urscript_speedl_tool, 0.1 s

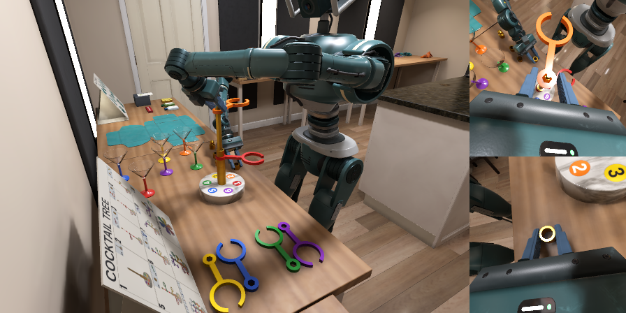R -5 549 990, 32 70 -64, -90 0 -44, 27. L -61 240 822, 40 71 58, 82 0 -57, 37. Base. Camera 566, -1 46 89, 100 2 0

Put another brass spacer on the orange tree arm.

speedl(in_tool([0.000, 0.000, 0.000, 0.00, 0.00, 0.00]), a=5) # right
rq_move(251) # right
speedl(in_tool([-0.106, 0.002, 0.108, 0.00, 0.00, 0.00]), a=5) # left
rq_move(255) # left
set_base([0.000, 0.000, 0.00])
